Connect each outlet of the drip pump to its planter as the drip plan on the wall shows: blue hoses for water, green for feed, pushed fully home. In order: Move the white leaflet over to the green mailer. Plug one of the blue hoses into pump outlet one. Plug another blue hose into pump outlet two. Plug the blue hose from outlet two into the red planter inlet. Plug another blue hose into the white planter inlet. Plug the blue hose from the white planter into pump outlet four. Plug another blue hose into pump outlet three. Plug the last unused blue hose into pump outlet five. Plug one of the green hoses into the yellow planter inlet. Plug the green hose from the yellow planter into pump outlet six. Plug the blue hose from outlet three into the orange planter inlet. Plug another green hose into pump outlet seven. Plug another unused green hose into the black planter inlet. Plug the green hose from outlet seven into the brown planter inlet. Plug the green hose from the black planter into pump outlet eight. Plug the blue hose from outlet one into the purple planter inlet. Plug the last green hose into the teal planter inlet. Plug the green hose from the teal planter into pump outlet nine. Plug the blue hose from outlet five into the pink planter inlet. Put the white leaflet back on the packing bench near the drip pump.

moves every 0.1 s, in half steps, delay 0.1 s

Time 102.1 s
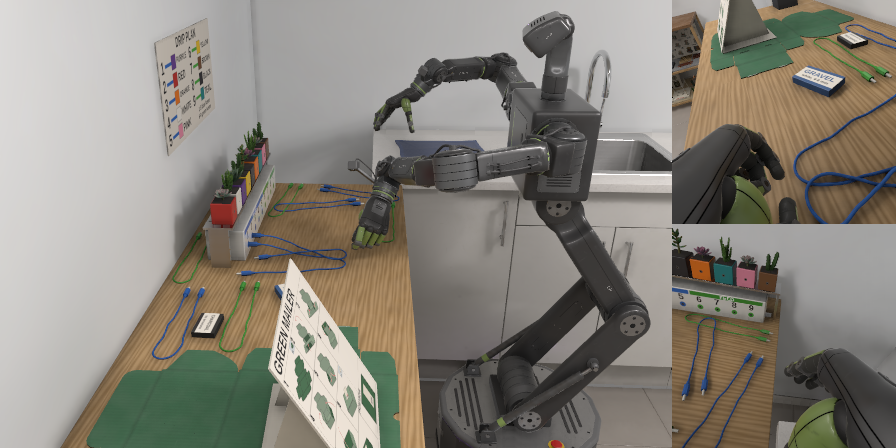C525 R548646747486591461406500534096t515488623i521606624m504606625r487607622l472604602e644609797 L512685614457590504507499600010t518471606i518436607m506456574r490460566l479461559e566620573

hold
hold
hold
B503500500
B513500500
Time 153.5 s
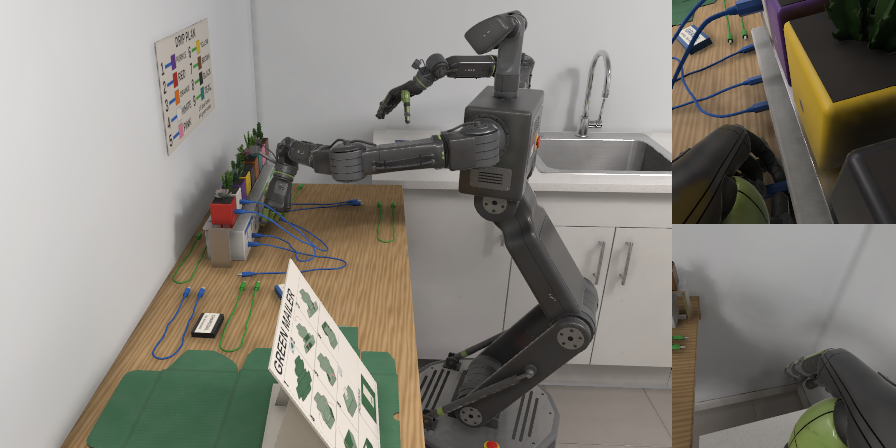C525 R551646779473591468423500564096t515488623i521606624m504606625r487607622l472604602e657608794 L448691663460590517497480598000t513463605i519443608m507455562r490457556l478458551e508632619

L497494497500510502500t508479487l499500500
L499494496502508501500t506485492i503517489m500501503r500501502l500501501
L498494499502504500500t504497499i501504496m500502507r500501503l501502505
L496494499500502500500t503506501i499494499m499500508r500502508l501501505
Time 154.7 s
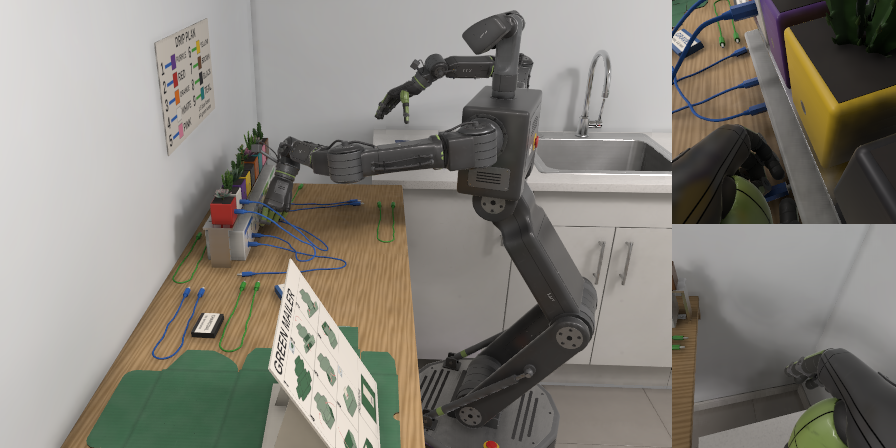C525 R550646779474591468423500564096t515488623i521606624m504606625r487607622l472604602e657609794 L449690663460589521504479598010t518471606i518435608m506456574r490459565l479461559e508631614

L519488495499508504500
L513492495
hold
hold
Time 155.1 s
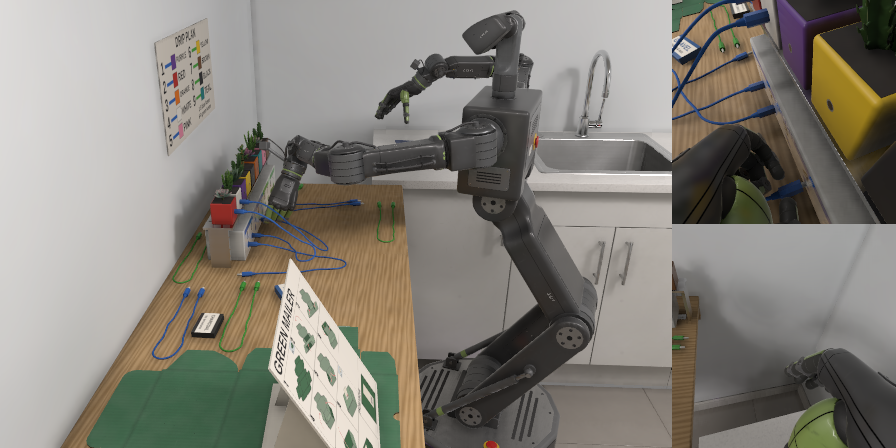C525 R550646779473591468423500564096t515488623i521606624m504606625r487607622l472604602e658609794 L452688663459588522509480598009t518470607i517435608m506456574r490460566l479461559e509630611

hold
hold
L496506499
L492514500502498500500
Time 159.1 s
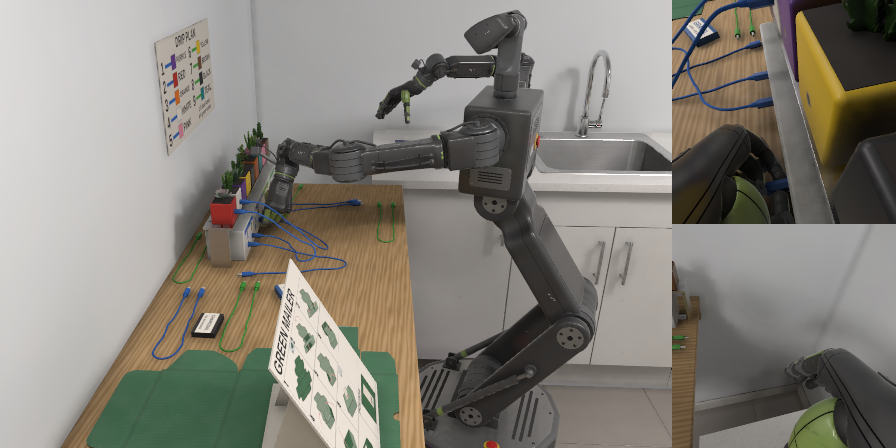C525 R550646778473591468423500563096t515488623i521606624m504606625r487607622l472604602e657608794 L448692664457589515492480598000t514462603i518442608m506455563r490457556l478458551e508632621

L503494495500512502500t506481489
L503496493500508500500t505486493i504517488m500501502r500501502l500501501
L503496495t503498501i501504496m500500506r500501504l501503503
Lt502506502i499495499m500501510r500502508l501502507
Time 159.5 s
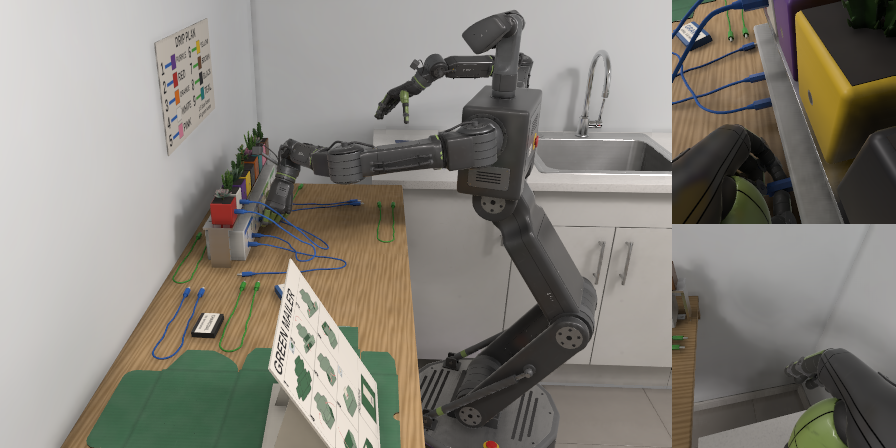C525 R550646779474591468423500564096t515488623i521606624m504606625r487607622l472604602e657608794 L448692664457589517497480598000t516463604i518442608m506456565r490458558l478460552e508632618

Lt502508503i499493500
Lt501508502i499494500l500500504
Lt501503501m500500503r500500502l500500502
Li500500499r500500502
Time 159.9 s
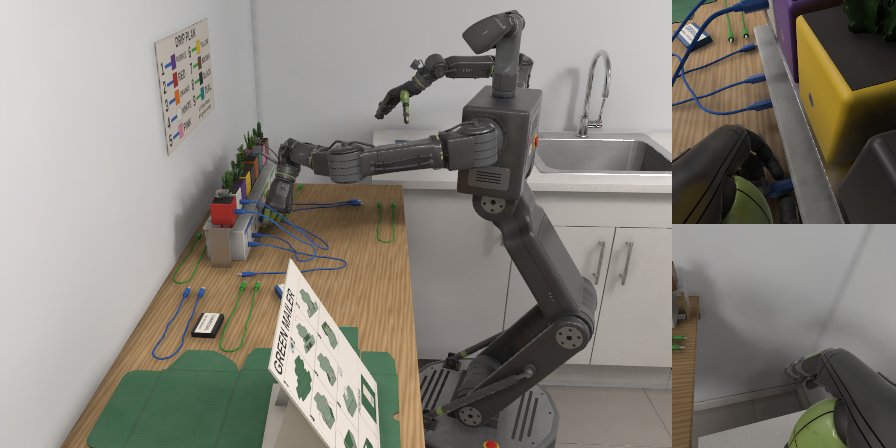C525 R550646779473591468423500564096t515488623i521606624m504606625r487607622l472604602e657609794 L449692664457589517497480598011t518471607i517435608m507457573r490460564l479461559e508632618

L501498498500502500500t500499499i500501500m499500503
L505492497500508500500
L511486495500512502500
L515482494500514502500m500499500
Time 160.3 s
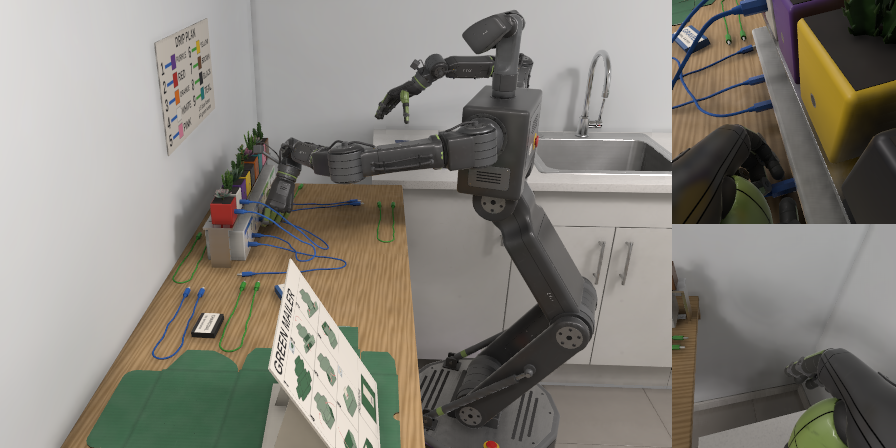C525 R550646779474591468423500564096t515488623i521606624m504606625r487607622l472604602e658609794 L450690664458589519502480598009t518471606i517435608m506457575r490460566l479461559e508631615

L515484494500514500500
L509490496500510500500m500500499
hold
hold
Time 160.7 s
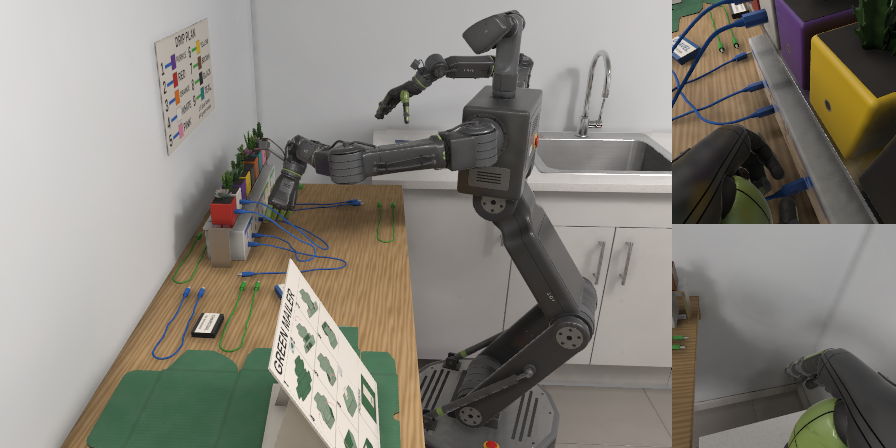C525 R550646779473591468423500564096t515488623i521606624m504606625r487607622l472604602e658609794 L452688663459589522509480598009t518470606i518435608m506457574r490460566l479461559e509630612

L530482497500510500500
L560466494498522500500
L571460490493534504500e507474449
L571466490487544507500e509474451
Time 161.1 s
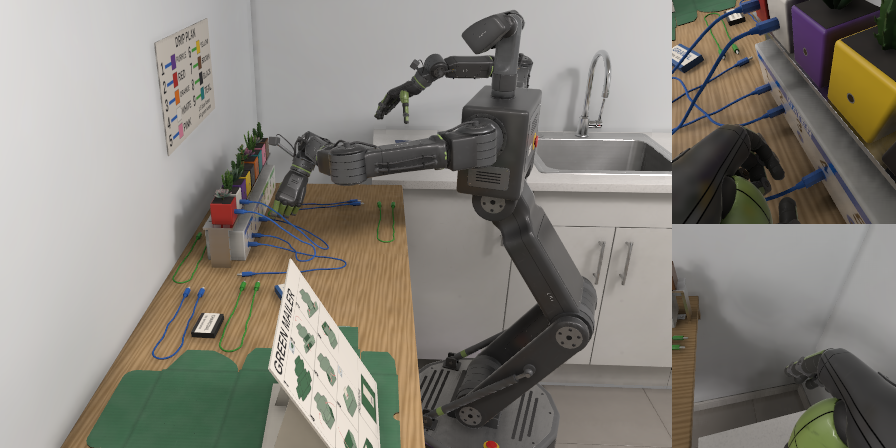C525 R550646779474591468423500564096t515488623i521606624m504606625r487607622l472604602e658609794 L462683663462589526524483595009t518470606i518436608m506457574r490460566l479461559e510627604

L570470490485548506500e511476450
L566472491487548505500
L561474496487550505500
L556476501489550507500
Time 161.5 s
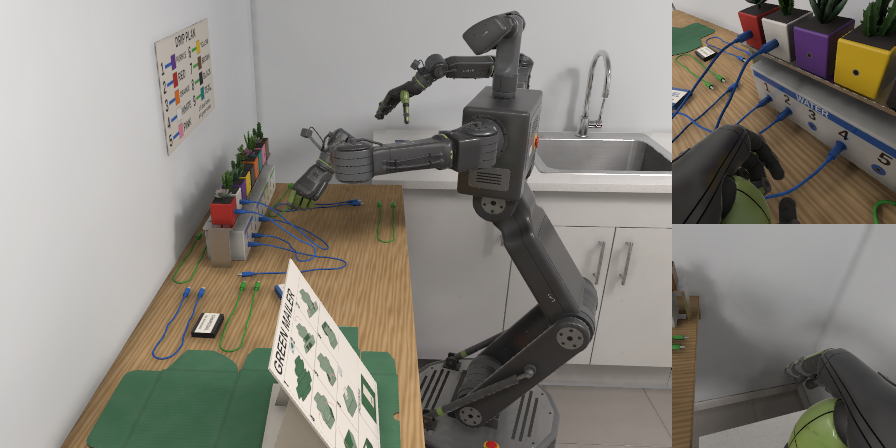C525 R550646779474591468423500564096t515488623i521606624m504606625r487607622l472604602e657609794 L476677662468590530558494581009t518470606i518436608m506457574r490460566l479461559e512623593

L549482507493550504500
L540486513495550503500e515488466
L532492521497552503500e515490466
L525496527498552500500e514494472
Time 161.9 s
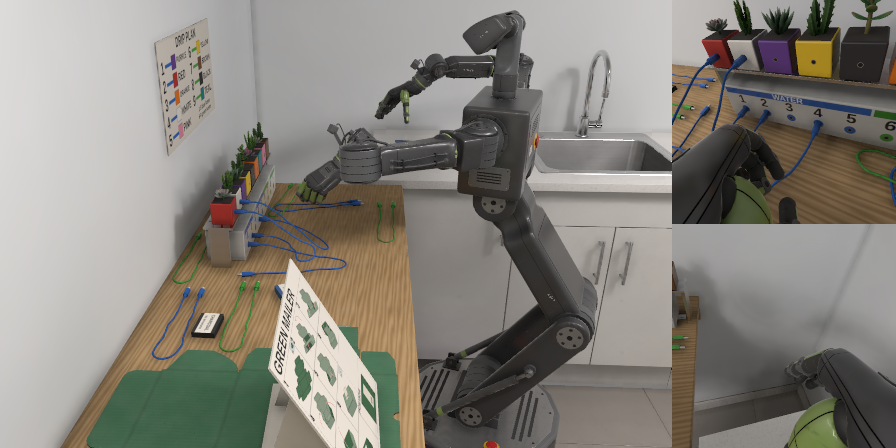C525 R550646779473591468423500564096t515488623i521606624m504606625r487607622l472604602e657608794 L485674665477590536585500553009t518470606i518436608m506457574r490460566l479461559e516620586

L521498530500552500500e515500474
L519498530502552500500e515496476
L519500530502552500500
L518498533500550500500
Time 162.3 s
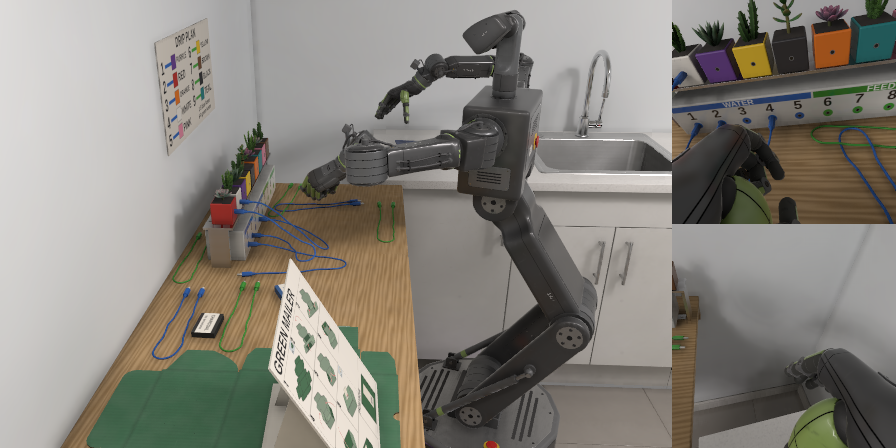C525 R550646779473591468423500564096t515488623i521606624m504606625r487607622l472604602e657608794 L490674672493590542599499517009t518470606i518436608m506457574r490460566l479461559e518620580

L518500533500550500500
L518498533502552500500
L518500533502552500500
L518498533502550500500
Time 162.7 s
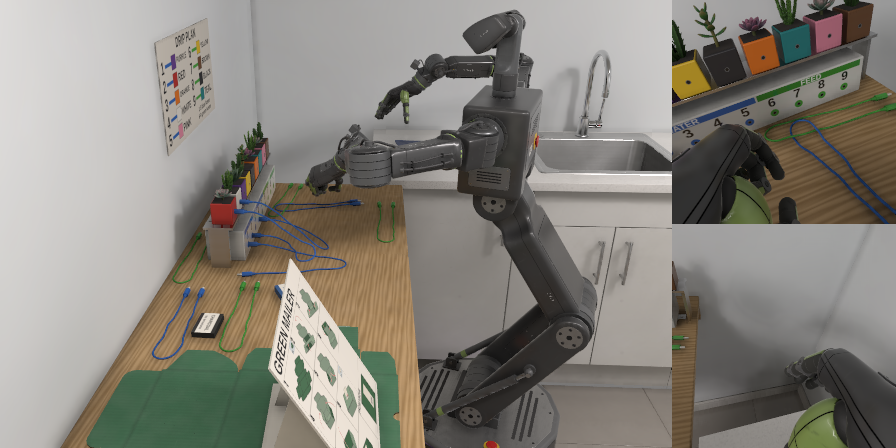C525 R550646779473591468423500564096t515488623i521606624m504606625r487607622l472604602e657608794 L495675680510590541598499478009t518470606i518436608m506457574r490460566l479461559e520620578

L520500532500550500500e496484507
L520500534500552500500
L518498535500552500500
L518498533500552500500
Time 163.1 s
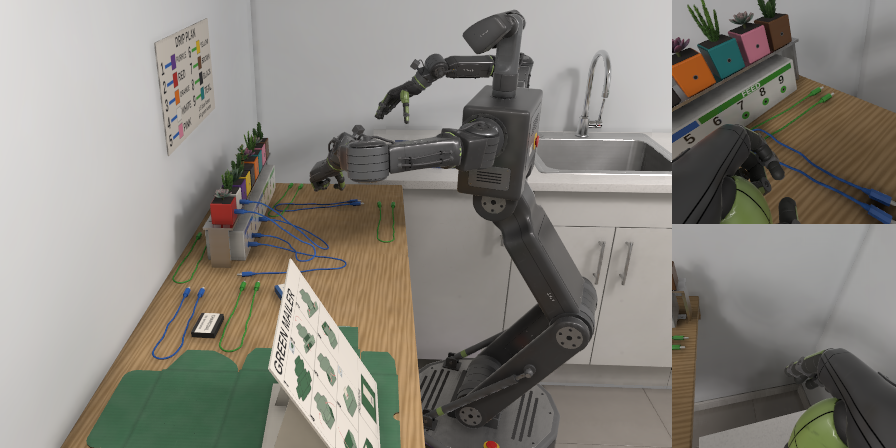C525 R550646779473591468423500564096t515488623i521606624m504606625r487607622l472604602e657608794 L499675688525590535582499443009t518470606i518436608m506457574r490460566l479461559e518617582

L518498533500552502500
L520498532500552502500
L520500534500552500500
L520500534502552500500
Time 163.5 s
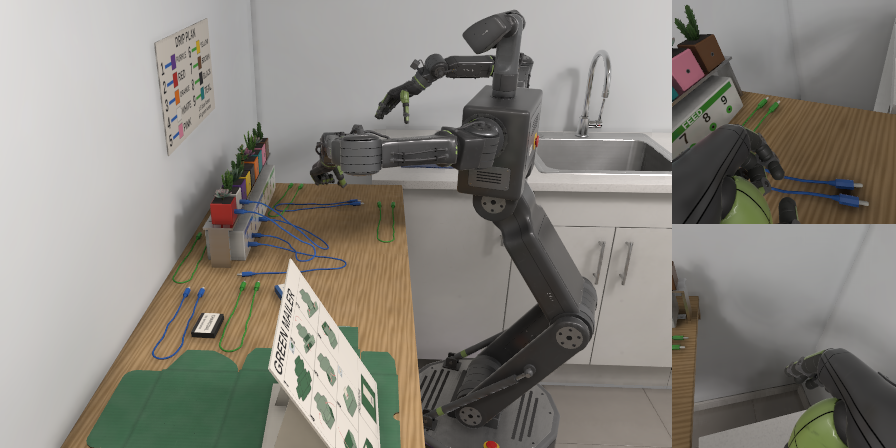C525 R550646779474591468423500564096t515488623i521606624m504606625r487607622l472604602e657608794 L503675695536591523555499416009t518470606i518436608m506457574r490460566l479461559e514617590

L520500534502552500500
L522500534500552500500
L523504536500552502500
L522514534500550502500
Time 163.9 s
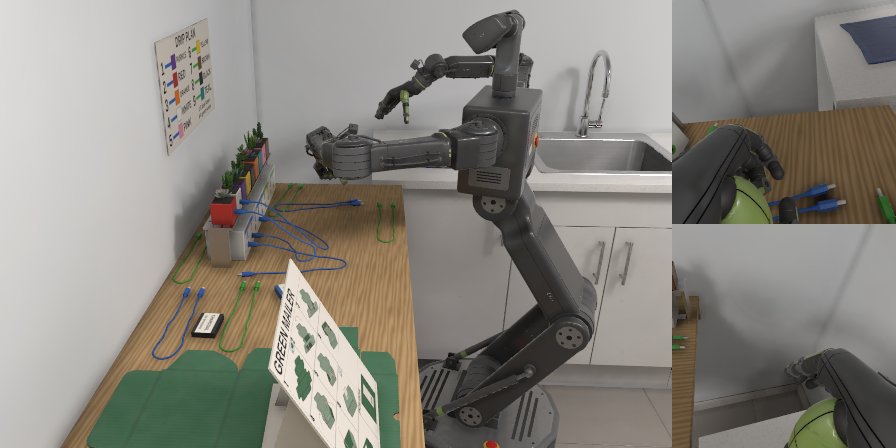C525 R550646779474591468423500564096t515488623i521606624m504606625r487607622l472604602e657608794 L508676702542590507518500402009t518470606i518436608m506457574r490460566l479461559e510624602

L516544525500538500500e491538560
L509568514502524500500e496538544
L507552504502512500500e499526523
Le500512508
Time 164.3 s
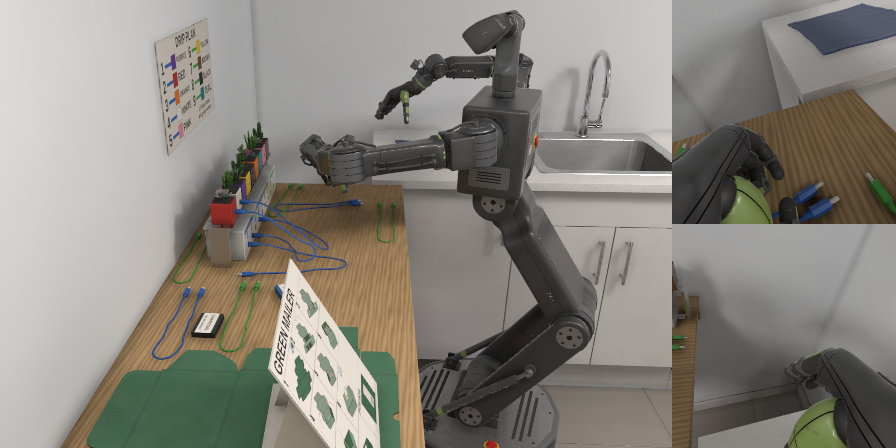C525 R550647779474591468423500564096t515488623i521606624m504606625r487607622l472604602e657609794 L511687707543590499498500400009t518470606i518436608m506457574r490460566l479461559e509631611

hold
hold
L504520499498504500500
L507540503498506500500
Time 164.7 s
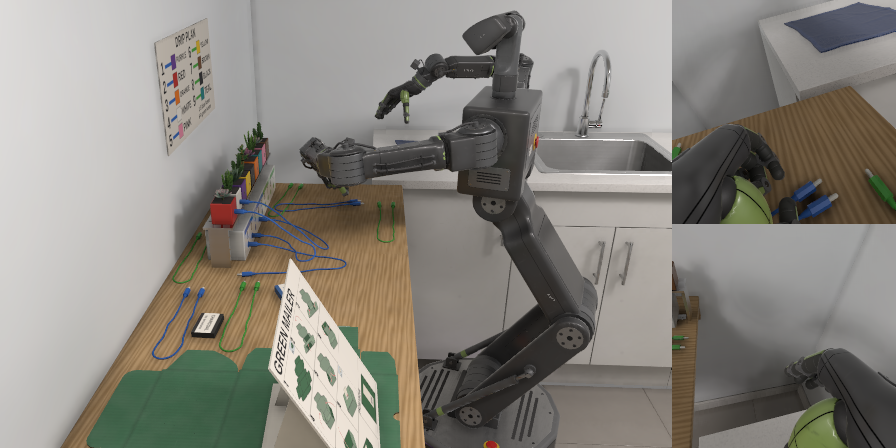C525 R550646779473591468423500564096t515488623i521606624m504606625r487607622l472604602e657609794 L511688706543590498496500400009t518470606i518436608m506457574r490460566l479461559e509632612

L504540501500504500500
L502528500
L506518499
L514512499
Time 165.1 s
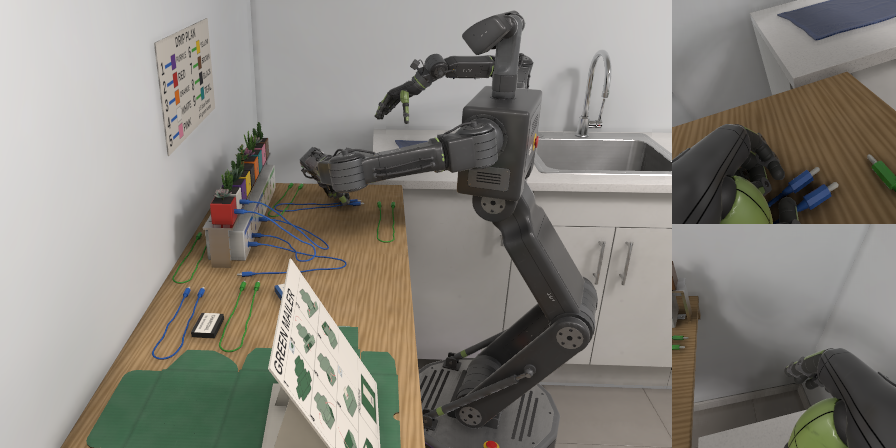C525 R550646779474591468423500564096t515488623i521606624m504606625r487607622l472604602e657609794 L512696707543590497495500400009t518470606i518436608m506457574r490460566l479461559e509637614

L518506500
L523504501t500500501
L523506501
L518508500
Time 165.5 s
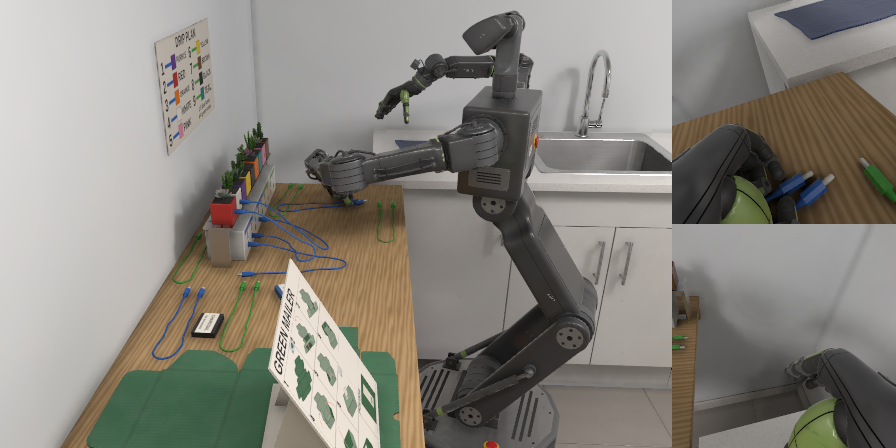C525 R550646779473591468423500564096t515488623i521606624m504606625r487607622l472604602e657609794 L515696708543590498495500400008t517470605i518436608m506457574r490460566l479461559e509637614

L512510499
Lt500501502
hold
Lt501501503
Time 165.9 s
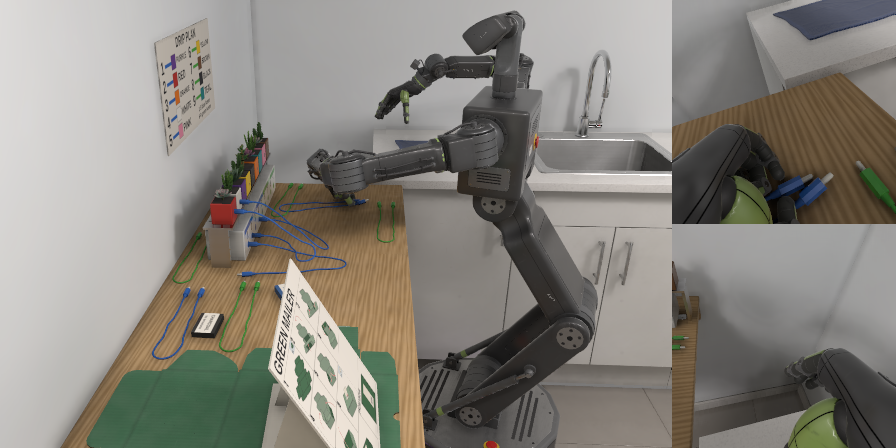C525 R550646779473591468423500564096t515488623i521606624m504606625r487607622l472604602e657609794 L516696708542591498495500400008t517470605i518436608m506457574r490460566l479461559e509637614

L508508498t501502503
L508502498
L509498496t501502503
L514498497
L514500497
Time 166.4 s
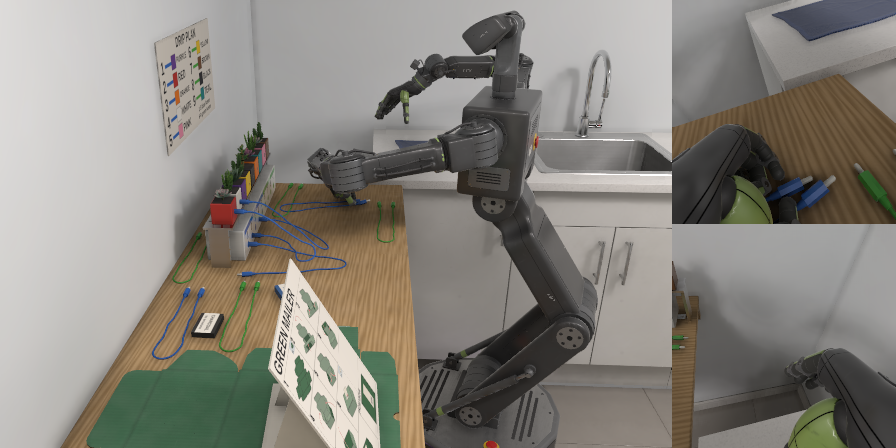C525 R550646779474591468423500564096t515488623i521606624m504606625r487607622l472604602e658609794 L517696708543590497495500400009t518471607i518436608m506457574r490460566l479461559e509636614

L507504496
L503508495
hold
hold
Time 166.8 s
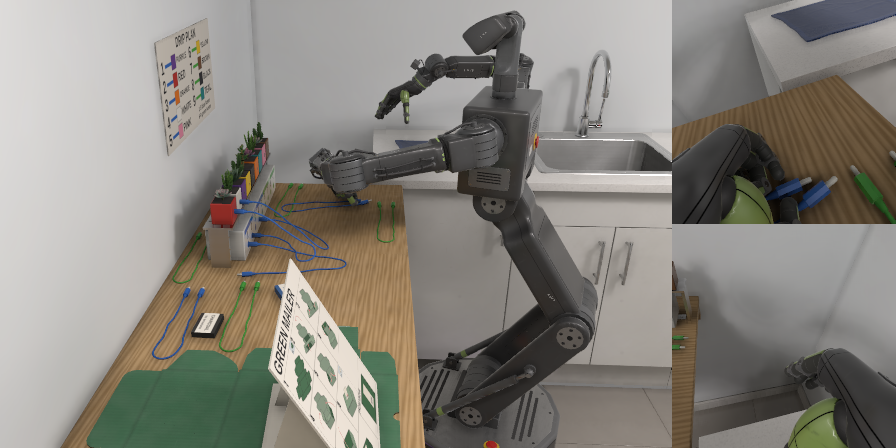C525 R550646779473591468423500564096t515488623i521606624m504606625r487607622l472604602e657609794 L518696708543590497495500400009t518470607i518436608m506457574r490460566l479461559e509636613

Lt499501501
hold
L505500497
L505496497
L508496498e499492502
L508498498t499500500
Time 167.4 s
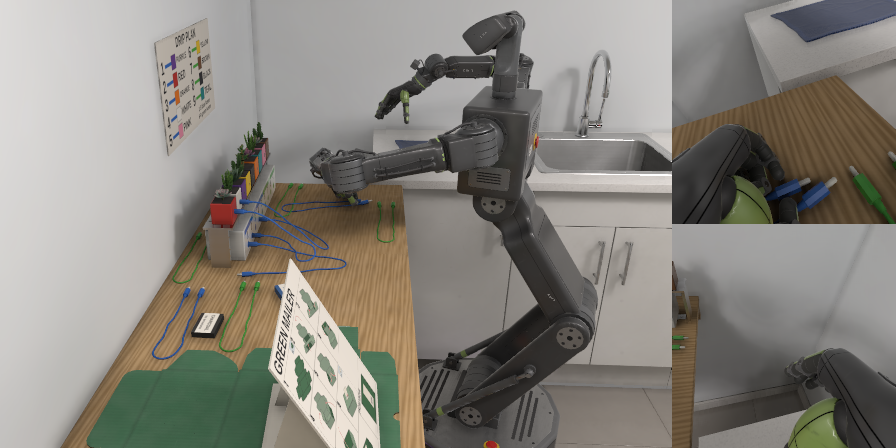C525 R550646779474591468423500564096t515488623i521606624m504606625r487607622l472604602e657608794 L518696708543590497495499400010t517471607i518436608m506457574r490460566l479461559e509636613

L505502497
L503506495
hold
L501504498
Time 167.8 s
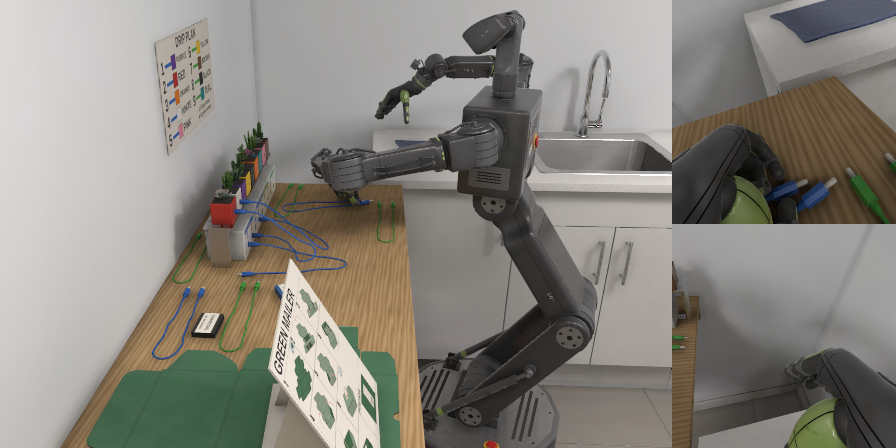C525 R550646779473591468423500564096t515488623i521606624m504606625r487607622l472604602e657608794 L519696708543590497495500400009t517470607i518436608m506457574r490460566l479461559e509635613

Lt501500500
hold
Lt500495500i501505500
hold
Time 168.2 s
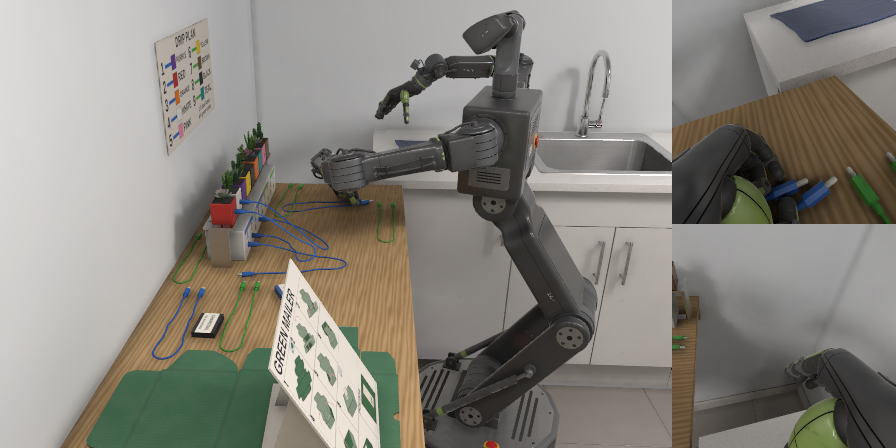C525 R550646779473591468423500564096t515488623i521606624m504606625r487607622l472604602e657608794 L519696708543590497495500400008t518470606i518437608m506457574r490460566l479461559e509635613

Li501505499
Lt499502500i500505500
Li500505500
Li500505500
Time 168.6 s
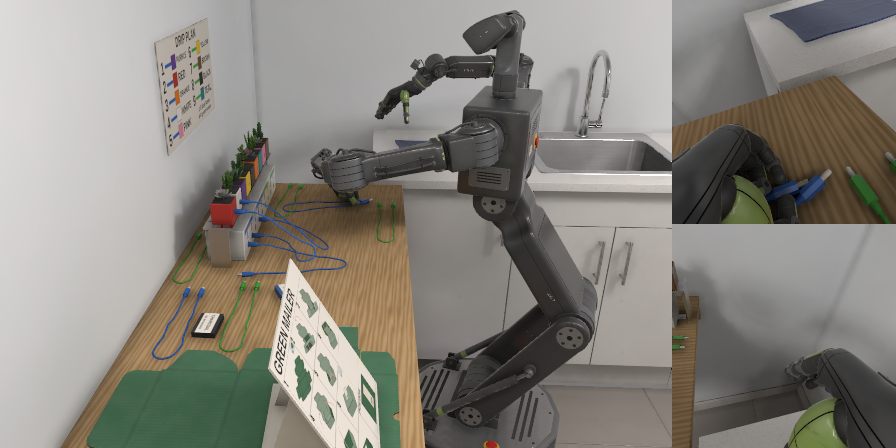C525 R550646779473591468423500564096t515488623i521606624m504606625r487607622l472604602e657608794 L519696708543590497495500400004t518469606i518443608m506457574r490460566l479461559e509636613

Li500501500
Lt500496499i501504497m500500499r500500499
Lt501492497i502507495m500500497r500500497l501500497
Lt501489496i502510494
